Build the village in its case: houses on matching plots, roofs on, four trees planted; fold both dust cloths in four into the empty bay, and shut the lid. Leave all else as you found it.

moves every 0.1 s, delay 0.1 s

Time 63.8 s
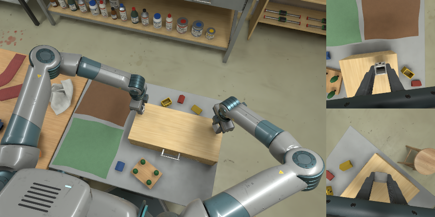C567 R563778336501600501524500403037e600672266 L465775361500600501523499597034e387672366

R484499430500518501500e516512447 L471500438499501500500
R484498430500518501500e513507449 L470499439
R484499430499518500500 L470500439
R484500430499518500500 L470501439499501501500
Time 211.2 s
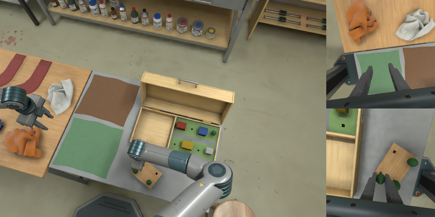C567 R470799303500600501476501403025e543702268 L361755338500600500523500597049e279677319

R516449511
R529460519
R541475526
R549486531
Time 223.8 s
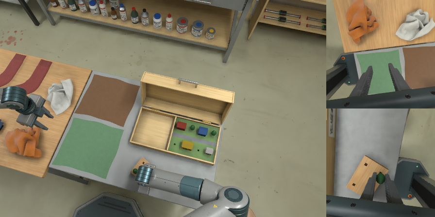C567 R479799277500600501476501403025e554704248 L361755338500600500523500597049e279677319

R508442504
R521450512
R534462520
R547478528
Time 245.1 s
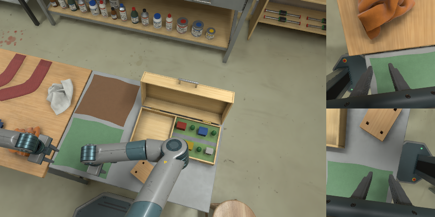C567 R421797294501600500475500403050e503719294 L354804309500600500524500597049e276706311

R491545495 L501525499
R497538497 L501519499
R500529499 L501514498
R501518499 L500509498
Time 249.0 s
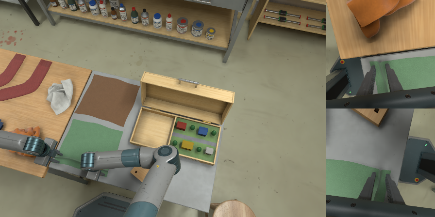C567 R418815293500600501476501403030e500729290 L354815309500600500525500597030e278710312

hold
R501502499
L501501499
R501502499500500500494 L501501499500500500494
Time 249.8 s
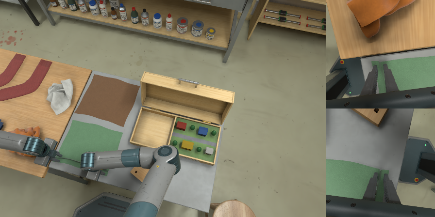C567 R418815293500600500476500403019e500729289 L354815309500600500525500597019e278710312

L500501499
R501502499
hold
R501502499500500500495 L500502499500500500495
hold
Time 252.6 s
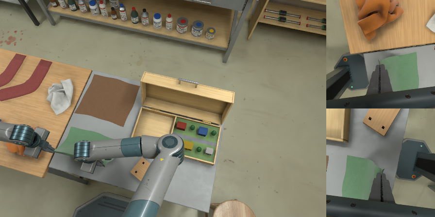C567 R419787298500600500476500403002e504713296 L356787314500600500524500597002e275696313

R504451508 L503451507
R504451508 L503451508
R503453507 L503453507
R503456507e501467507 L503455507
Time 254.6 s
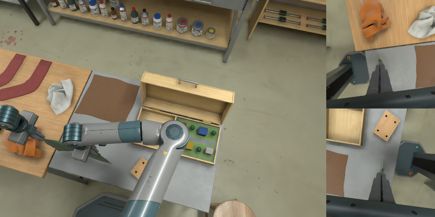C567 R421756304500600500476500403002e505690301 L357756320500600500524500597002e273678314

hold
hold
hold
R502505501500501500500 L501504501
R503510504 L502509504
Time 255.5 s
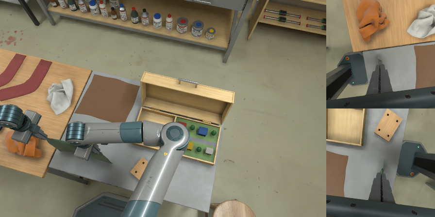C567 R422762308500600500475500403002e506694300 L358762324500600500525500597002e275681316

R508526526 L508526527
R509527527 L509527528
R509527528 L509527528
R509527528 L508527528
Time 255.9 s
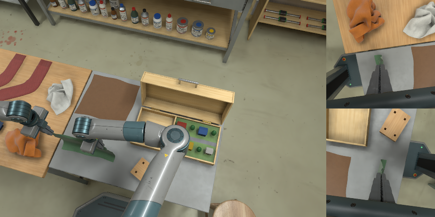C567 R424770316500600499475499403002e507698299 L360770333500600500525500597002e279685318

R509527528 L508526528e515510510
R509527528501500499500 L508526528
R509527528 L508526529
R509526528 L508526529
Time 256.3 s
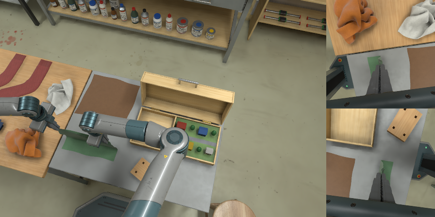C567 R426779325500600499475500403002e506702298 L363779341500600500525500597002e283689321

R509526529 L508527528
R509527528 L508527528
R509526527 L508525527
R509524525 L508524525
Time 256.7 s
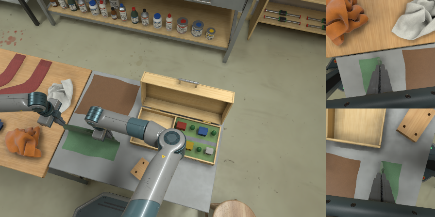C567 R428787334501600499475500403002e504706298 L365787351500600500525500597002e289693324

R508521522 L507521522
R506518519 L506518519
R505514515 L504514515
R504510511 L503510511
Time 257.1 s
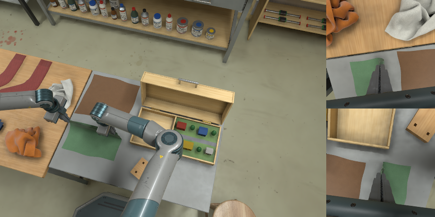C567 R430794341501600500475500403002e501709298 L367794357500600500525500597002e293696326

R503506507 L502505507
R502503503
hold
hold
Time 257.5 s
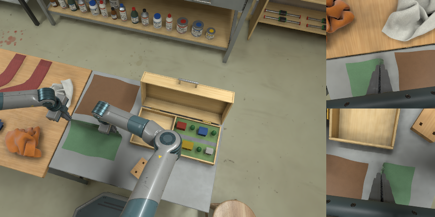C567 R431795343501600500475500403002e501709298 L367795359500600501525499597002e294697326

hold
R500500495 L500500496
R499501492 L499501492
R498502487 L497503487
R496503484 L496503483
R495505480500499501500 L495505479
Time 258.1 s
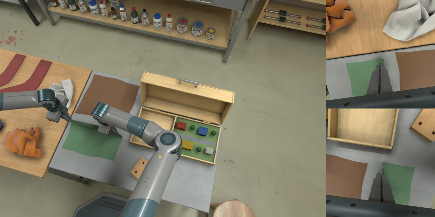C567 R430796341501600500475500403002e501710298 L367796357500600501525499597002e293698326

R494506478 L494506477e493501496
R495508477 L494508476499499500500
R495509477 L495509476
R495511478 L495510477
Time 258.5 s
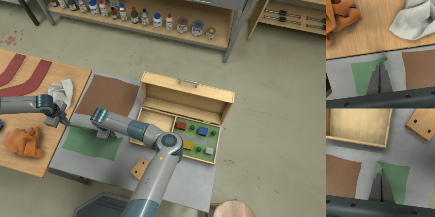C567 R428798335500600500476500403002e503712296 L365798351500600501525500597002e290698324

R495512478 L495512477
R495513479 L495513478
R495514479 L495514477
R496515480 L495515479
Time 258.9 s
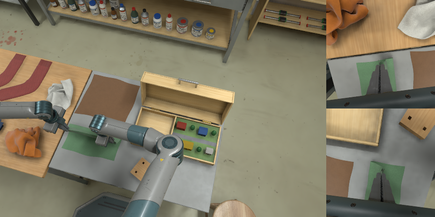C567 R427802329500600500476500403002e503716295 L363802344500600500524500597002e288701322

R496516482 L496515480
R497518485 L497517484
R498519490 L497518487
R499518494 L498517493
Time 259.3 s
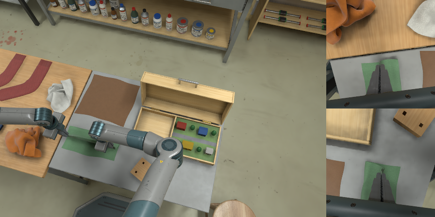C567 R426807324500600500476500403002e502720293 L362807338500600500524500597002e287704320

R500516497 L499516495
R501512499 L500513498
R502509500 L501510499
R501506500 L501506499
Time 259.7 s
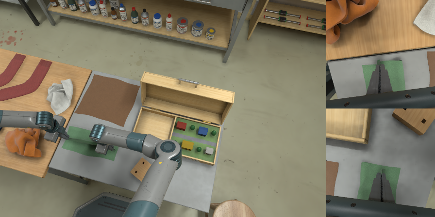C567 R425812323500600500476500403002e502722293 L361812337500600500524500597002e288707320

hold
R501502499
hold
hold
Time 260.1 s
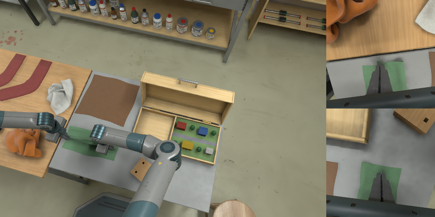C567 R425813323500600500476500403002e501722292 L361814337500600500524500597002e288707320

R501501498500500500507 L500499498500500500510
R501501496 L500499497500500500508
R500500494500500500515 L499499495500500500505
R499498493 L499499493
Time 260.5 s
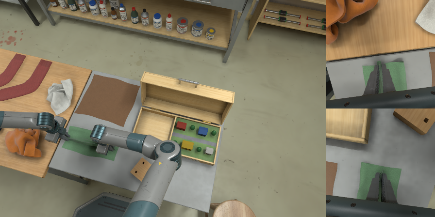C567 R425814323500600500476500403017e502723292 L361814337500600500524500597013e288707320

R499498492500500500508 L499498492500500500508
R499498492 L499499492
R499499493500500500508 L499499493500500500508
R499499493 L499499493
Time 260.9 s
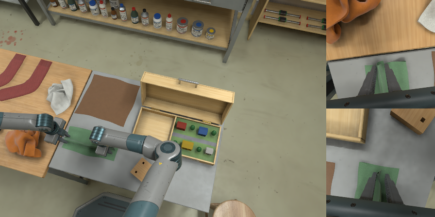C567 R425813321500600500476500403033e502723292 L361814335500600500524500597033e287707319

R499499493500500500507 L499499493501500500508
R499499493 L499499493
R499499493500500500508 L499499492500500500507
R499499493 L499499492
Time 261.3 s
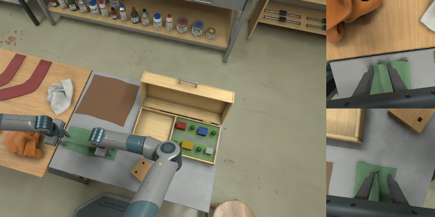C567 R424813319500600500476500403049e502723292 L360814333500600500524500597048e286708318

R499499493500500500508 L499499493500500500508
R499499493 L499499493
R499499494 L499499494
hold
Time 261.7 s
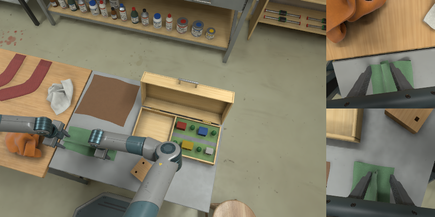C567 R424813317500600500476500403057e502724291 L360814331500600500524500597056e285708318

hold
hold
hold
R501500500500500500490 L501499500500500501490
R501499502500500500480 L501499502500500501480
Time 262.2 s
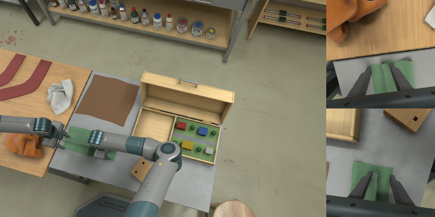C567 R424813317500600500476500403057e502724291 L360814331500600500524500597055e285708318

R502499504 L502499503
R502499505500500500490 L502499504500500500490
R502499505 L502499504
R502499505501500500490 L502499505500500500490
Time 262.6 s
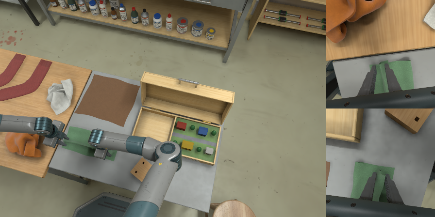C567 R424813318500600500476500403027e502723292 L360814332500600500524500597026e286708318

R502499505 L502499505
R502499505501500500492 L502498505500500500492
R503499505 L502498504
R502499504500500500497 L502498504
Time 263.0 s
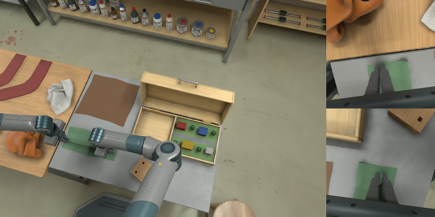C567 R425813320500600500476500403011e502723292 L360814334500600500524500597006e286708319

R502499503
R501500501500500500497 L501499501
hold
R501499499500500500495 L501499499501500500495
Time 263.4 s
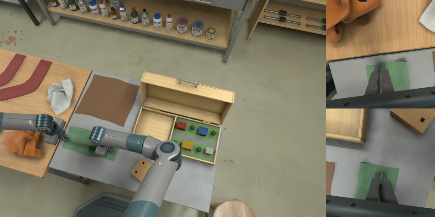C567 R425813321500600500476500403010e502723292 L361814335500600500524500597006e287708319

R501499499
hold
L500499499
hold
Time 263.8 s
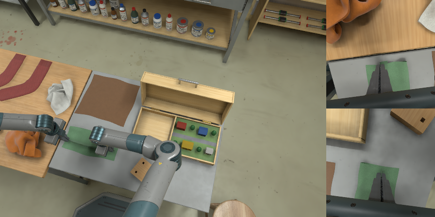C567 R425813321500600500476500403003e502723292 L361814335500600500524500597002e287708319

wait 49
R501493501 L501493502
R501486503 L502487505
R502477507 L504478510
R503471511 L505471515499501500500
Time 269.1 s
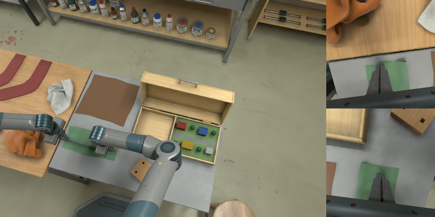C567 R425811322500600500476500403003e502721293 L361812336500600500524500597002e286706319

R506466518 L507467521
R507465525500501501500 L508465526
R509466531 L509466531
R510470535 L510468535e514482513
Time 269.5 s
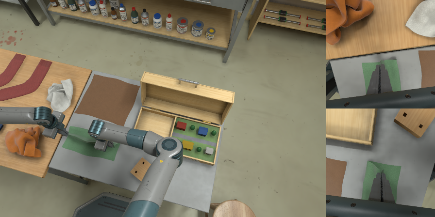C567 R426803326500600500476500403003e503716295 L362804341500600499525501597002e287703321

R511475539500500500500 L511474538e517484514
R512483541 L512480541
R512494543 L513492543
R513505543 L513502543
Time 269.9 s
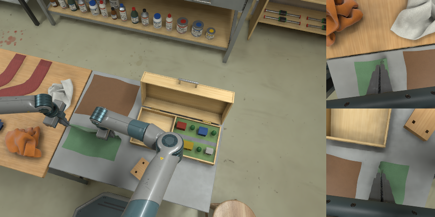C567 R429795338500600500475500403003e502710297 L365795353500600499525501597002e291697325

R513515542 L513513542
R512521539501500500500 L512520540
R510525535 L510525535
R509527530 L508527530
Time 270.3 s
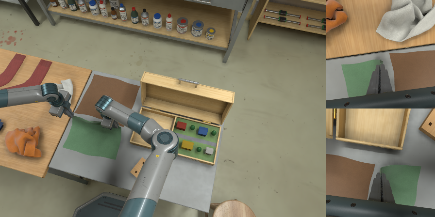C567 R433798352500600499475499403003e497711299 L369798366500600498525501597002e299699329

R507527524 L507527524
R506525519 L506526518
R504521513 L504522513
R504516509 L503516509
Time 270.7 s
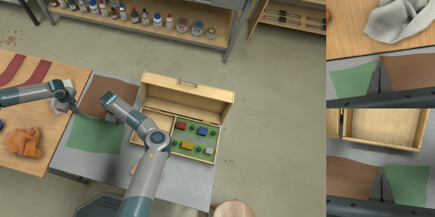C567 R435808361500600499475499403003e489715300 L371808376500600499525501597002e308705331

R503509505 L502509505
R502505502 L501504502
hold
R501500499
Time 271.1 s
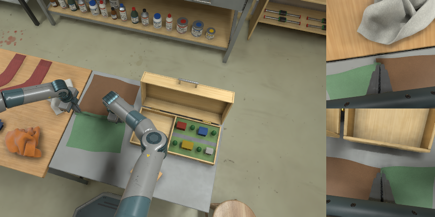C567 R435811363500600500475500403003e488717300 L372811378500600499525501597002e310707331

L501499499
hold
R501499499500500500512 L501499499500500500514
R501499500 L501498501
R502499502500500500519 L502498503501499501521
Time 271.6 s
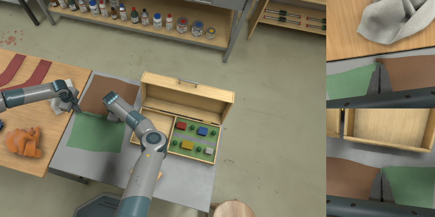C567 R436811363500600500475500403015e488717300 L372811378500600499525501597016e310707331

R503498510 L504496511
R505497518500500500507 L506494520501499501508
R506490523500499500500 L507485521501499500500
R506482521500498500507 L507474514501497500507
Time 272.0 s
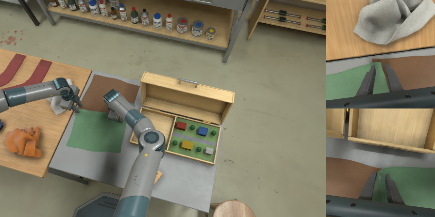C567 R436811367500600500475500403029e486716301 L373810382499600500524500597031e313707332

R505471513501497500500 L505466500501496500500
R502464502501495500506 L503463486500495500504
R499467487501495500500 L500472474500495500500
R496478474500495500504 L498485464500496500504
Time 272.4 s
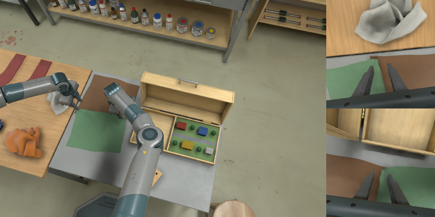C567 R437803371500600500479500402042e484712303 L374801382500600500520500598042e312703333

R494491466500495500500 L496497459500496500500e480496494
R492500464500496500503 L496503457500496500503
R493504466500496500500 L497505460
R494505468499497500500 L497505464499497500500
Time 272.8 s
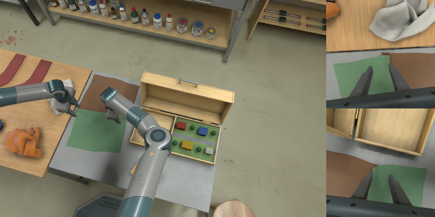C567 R435800361500600501484501401049e493710301 L373800369500600501515499599049e304701330

R495504473 L498504470
R496503479499498500500 L498503477
R498502486 L499501484500499500500
hold
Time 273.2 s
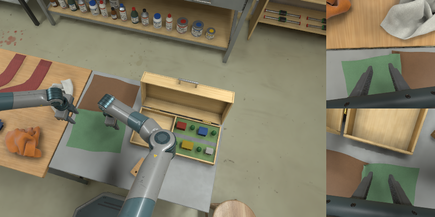C567 R434801354500600500486500401049e496711300 L372801362500600500514500599049e301701329

hold
hold
hold
R500502498 L501503498
R500506498 L501507498
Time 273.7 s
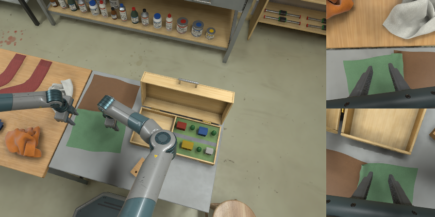C567 R434802353500600500487500401049e496712299 L372801361500600501513499599049e300701328

R499512498 L501513498
R499516498501499500497 L501517498499499500497
R499520498 L501519497
R499521497 L501520497
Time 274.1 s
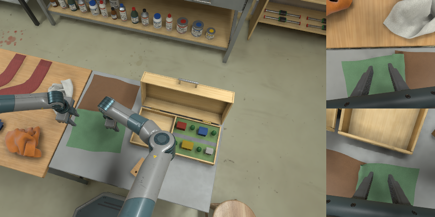C567 R433806353500600500487500401046e495714299 L373806360500600500513500599046e302704328

R500520497 L501519497
R500517497500500501500 L501518497
R500514498 L501514498
R500511498 L500511498
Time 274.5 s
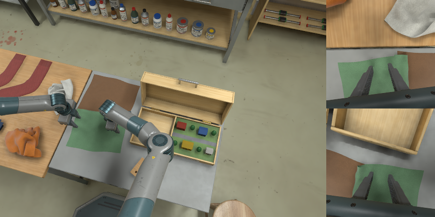C567 R433812352500600500488500401046e494718298 L373812360500600499512501599046e303708328

hold
hold
hold
L501499498
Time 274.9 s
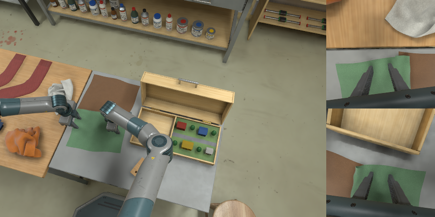C567 R433814352499600500488500401046e493719298 L373814360500600500512500599046e303709328

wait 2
L501499499
R500501499 L501501499
R500503499 L501503499
R500505499 L500504499
R501505499 L500505499
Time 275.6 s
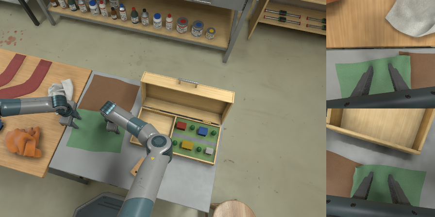C567 R433815352499600500488500401046e493719298 L373815359500600500512500599046e304709328

R501505498 L500504499
R501504498 L500504499500500500497
R501503498
R501502498499500500490 L500503499500500500490
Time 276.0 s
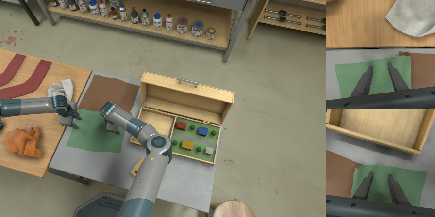C567 R433815352500600501488501401045e493719298 L373815360500600500512500599043e304710328

R501502498499500500490
R500503498
L500502498
R500502498499500500495 L500502498500500500494
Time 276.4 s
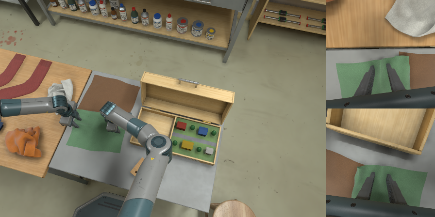C567 R433815352500600501488501401036e493719298 L373815360500600500512500599036e304710328

hold
R500502497499500500494 L500501499500500500494
hold
R501502497499500500493 L500502499500500500494
